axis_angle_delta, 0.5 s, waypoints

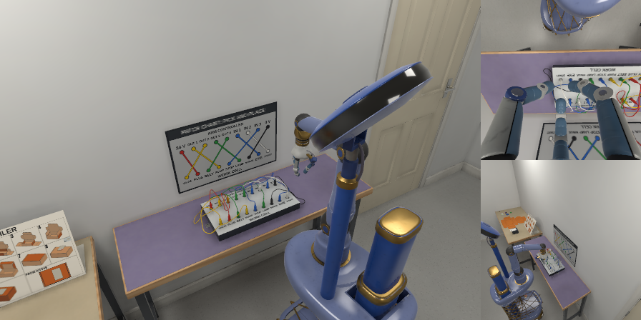R 358 -99 289, 1 0 -100, 64 77 0, 27, tips 0 -21 147, 19 11 147, -19 11 147. Base. Camera -456 742 1157, 69 -44 -57, -57 -82 -6

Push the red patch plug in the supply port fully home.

position: 3.1 3.6 -1.6; rotation: 0.33 0.94 0.05 0.2; gripper: 1.5; thumb: 0.0 0.4 -0.2; index: -0.5 -0.3 -0.2; middle: 0.5 -0.3 -0.2
base: 0.0 -0.1 0.0
